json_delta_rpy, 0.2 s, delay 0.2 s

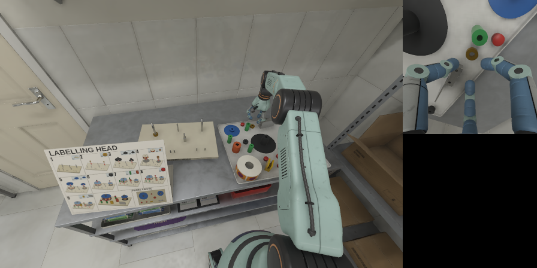R 631 -262 922, 0 0 -100, 100 4 0, 39, tips 0 -27 146, 24 14 146, -24 14 146. Base. Head -12 50. Camera 44 194 1565, 63 -14 -76, -21 -98 0

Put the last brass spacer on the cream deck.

{"arm": {"position": {"x": 0.3, "y": 0.0, "z": -19.7}}}
